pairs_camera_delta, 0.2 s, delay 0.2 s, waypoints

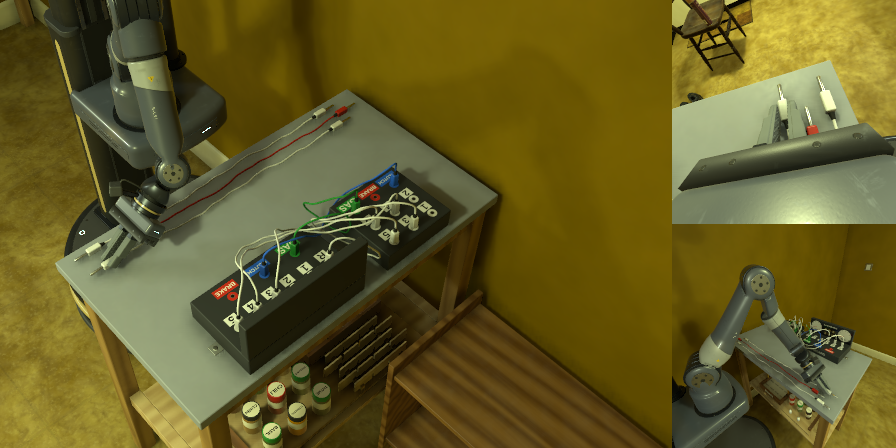R -458 71 1674, -58 81 10, -69 -55 47, 13. Base. Camera 2144, 2 -66 -75

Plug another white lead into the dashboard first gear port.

position x=+15 y=-73 z=-69 rotation rx=+1.1 ry=+12.6 rz=-1.9 grip=-13 | base forward=+0 left=+1 turn_left=+0.0
